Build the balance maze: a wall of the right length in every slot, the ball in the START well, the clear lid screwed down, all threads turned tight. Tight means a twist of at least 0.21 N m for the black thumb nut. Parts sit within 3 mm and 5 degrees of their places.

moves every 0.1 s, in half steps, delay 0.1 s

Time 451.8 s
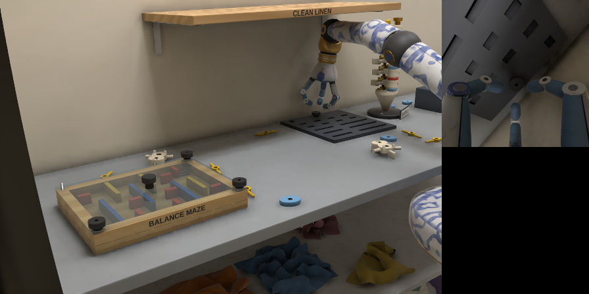C519 R580600641492600505432491573042t500471632i525515633m475515633e616546564

R496502502505496491500
hold
hold
hold
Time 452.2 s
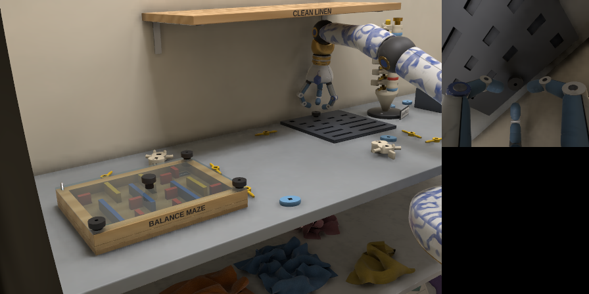C519 R579601642496600507431492572042t500471632i525515633m475515633e615548564

R498512496
R495526494498500498500t500503500i498498500m503498500
R496530496t500505500i496497500m505497500
R498526500
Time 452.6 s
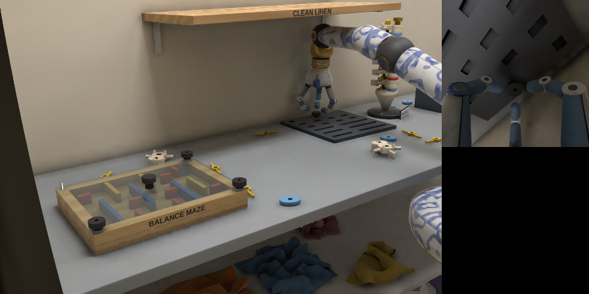C519 R578605641497600506431494572037t500474632i524513633m477513633e613548563

R500514500t500504500i496498500m505497500
Rt500503500i496498500m505497500
Ri496498500m505497500
Rt500503500i496498500m505497500
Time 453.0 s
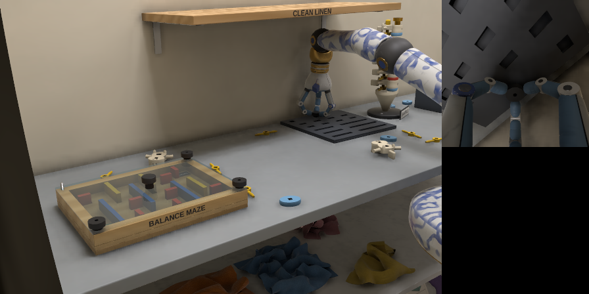C519 R578607641497600506431494572027t500478632i519511633m483510633e613548563

R500500500t500501500i498499500m501500499
Rt500501499i496498498m504497497
Rt500504497i492496495m508495494
Rt500507495i489494492m511493492
R500496500t500507496i490494493m510494493
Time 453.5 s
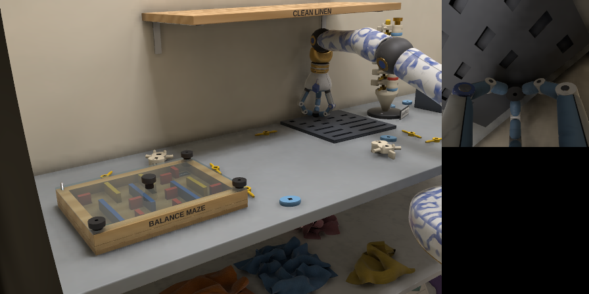C519 R578607641497600506431494572024t500478632i517510632m484509632e613548563

R500478500m510495494
R502460500t500504498i494496497m506497497
R502460498499502506500
R501468494495504513500
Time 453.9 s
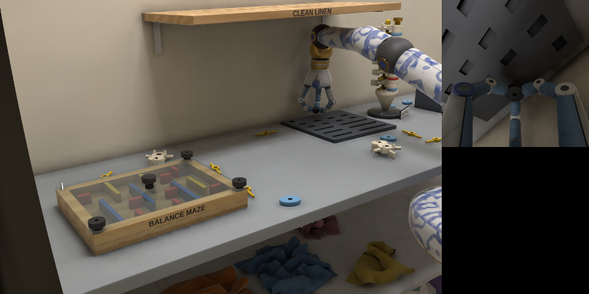C519 R578601641496600506431493572023t500478632i517510632m484509632e615547564

R501478488488506519500
R500488484481506526500
R502490480476502533500t500505497i494496496m507496496
R501490472474500537500i493495495
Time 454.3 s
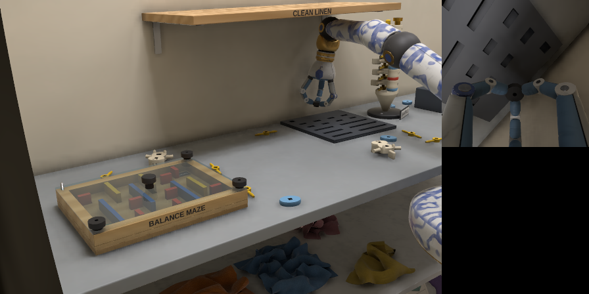C519 R578598638480598496435490576024t500478632i517510632m484509632e621544565

R499494458476498541500t500507496i492495494m509495495e531454486
R496494444485496544500i491494494
R492496428502494538500
R490498415519494528500
